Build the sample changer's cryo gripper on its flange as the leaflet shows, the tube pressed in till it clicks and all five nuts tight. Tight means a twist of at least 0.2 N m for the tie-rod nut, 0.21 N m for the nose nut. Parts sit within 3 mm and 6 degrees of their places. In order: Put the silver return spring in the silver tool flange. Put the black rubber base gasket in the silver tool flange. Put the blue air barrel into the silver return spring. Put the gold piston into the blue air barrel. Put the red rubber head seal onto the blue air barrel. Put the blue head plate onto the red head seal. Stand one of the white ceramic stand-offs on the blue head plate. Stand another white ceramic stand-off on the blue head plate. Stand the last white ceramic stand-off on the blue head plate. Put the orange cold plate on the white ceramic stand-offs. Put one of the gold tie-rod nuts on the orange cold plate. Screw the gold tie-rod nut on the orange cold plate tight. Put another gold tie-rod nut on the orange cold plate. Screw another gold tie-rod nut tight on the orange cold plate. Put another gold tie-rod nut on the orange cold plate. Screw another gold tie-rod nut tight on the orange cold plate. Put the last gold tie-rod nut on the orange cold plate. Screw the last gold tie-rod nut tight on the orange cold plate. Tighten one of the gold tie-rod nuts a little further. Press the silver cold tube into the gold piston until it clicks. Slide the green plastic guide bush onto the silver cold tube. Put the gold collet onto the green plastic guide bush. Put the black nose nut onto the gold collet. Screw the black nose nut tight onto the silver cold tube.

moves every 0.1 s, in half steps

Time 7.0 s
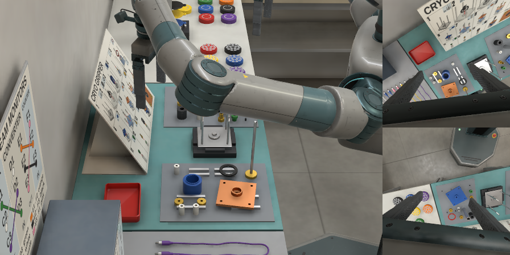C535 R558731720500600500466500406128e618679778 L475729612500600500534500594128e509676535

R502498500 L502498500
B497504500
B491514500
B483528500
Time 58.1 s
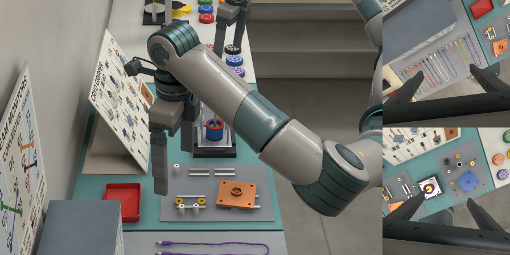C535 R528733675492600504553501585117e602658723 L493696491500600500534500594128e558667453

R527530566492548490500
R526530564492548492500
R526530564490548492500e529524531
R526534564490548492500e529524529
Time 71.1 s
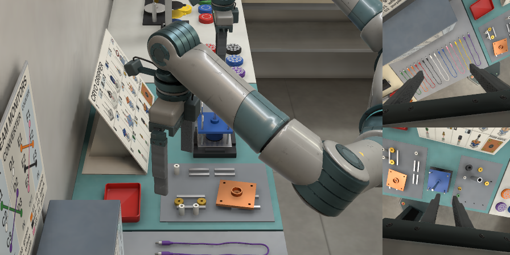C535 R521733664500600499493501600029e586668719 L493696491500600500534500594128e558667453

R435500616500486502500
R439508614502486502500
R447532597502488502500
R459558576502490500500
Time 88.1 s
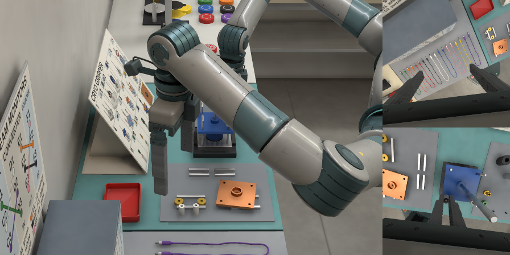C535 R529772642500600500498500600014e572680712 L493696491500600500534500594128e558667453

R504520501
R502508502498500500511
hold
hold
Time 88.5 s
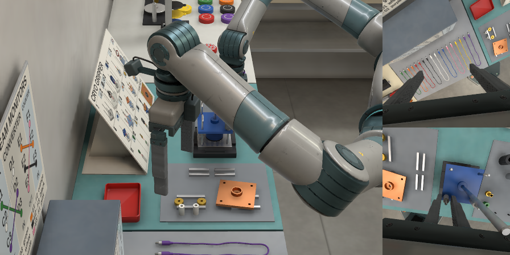C535 R530775642500600499498501600025e572681712 L493696491500600500534500594128e558667453

hold
hold
hold
R502482502
R502464500
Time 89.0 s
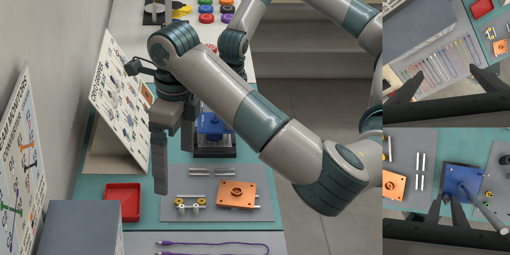C535 R529774642500600499498501600025e572681712 L493696491500600500534500594128e558667453

R501436496500498502500
R499418488500496500500
R492420471500488500500
R483438449500480500500
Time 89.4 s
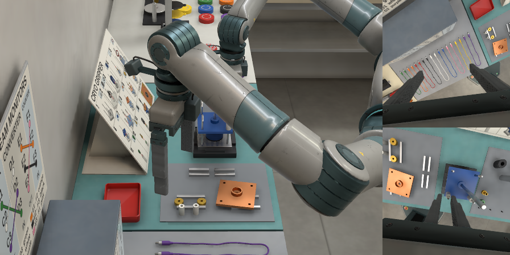C535 R529763640499600499496501600025e574676711 L493696491500600500534500594128e558667453

R475474424502468500500
R467506405500460500504e437508416
R464530391500456500500e426526405
R461542386500454500500e425538400
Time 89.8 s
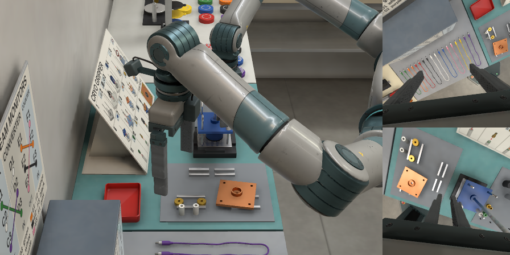C535 R523763624500600500473500596025e565675698 L493696491500600500534500594128e558667453

R463548385500454502500e429546399
R461550386498454502500e434548396
R463552385498454502500
R461550386498454502500
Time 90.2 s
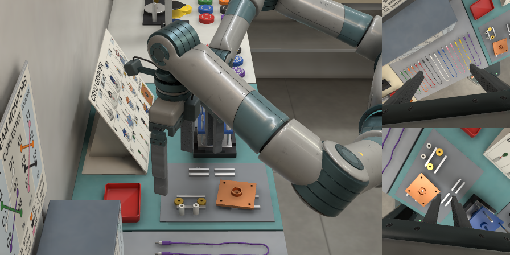C535 R516771605501600500449500586029e554683681 L493696491500600500534500594128e558667453

R461550386498454502500
R461550386498454502500
R461550388498454502500
R462548390498454502500
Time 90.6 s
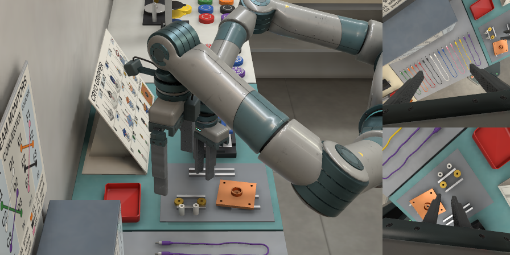C535 R511779588501600500430501572029e547692663 L493696491500600500534500594128e558667453

R467542403498460502500
R474536420498468502500
R483530449498478502500
R492528473
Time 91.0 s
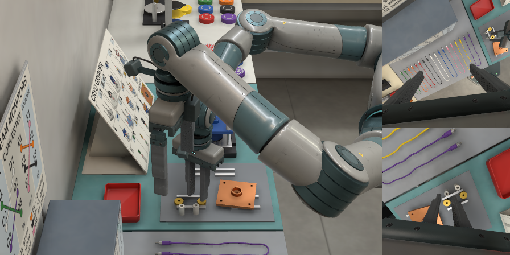C535 R506786573501600500417501556029e544700648 L493696491500600500534500594128e558667453

R496520491
hold
hold
hold
hold
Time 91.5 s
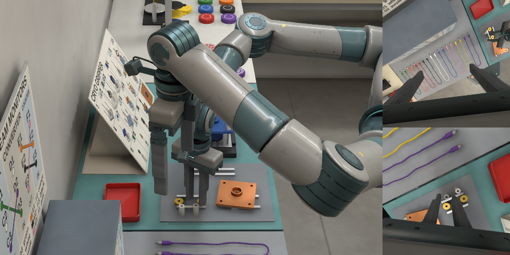C535 R505788572500600499416500555029e544702647 L493696491500600500534500594128e558667453

R502508502
R503520503
R503530503
R502532502
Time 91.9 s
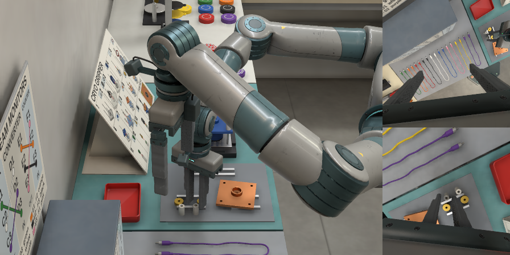C535 R505792572500600499416500555029e544703647 L493696491500600500534500594128e558667453

R502530502
R502526502
R502516502
hold
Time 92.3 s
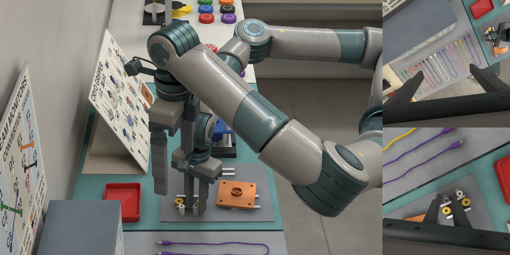C535 R505796572500600499416500555029e543706646 L493696491500600500534500594128e558667453

hold
hold
R502498502502500500478
hold
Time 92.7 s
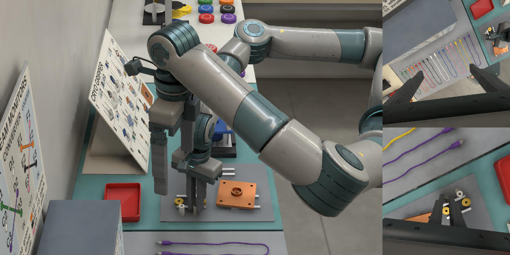C535 R505796572500600500416500555014e543707646 L493696491500600500534500594128e558667453

hold
hold
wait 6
R504480501
R503460503498498500500
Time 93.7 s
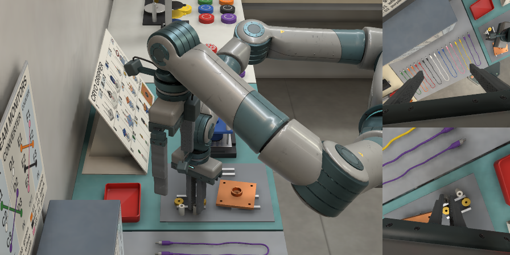C535 R505796572500600500416500555014e543706646 L493696491500600500534500594128e558667453

R505438521498496500500
R505426544500492500500
R507428578500486500500
R508434605500480500500
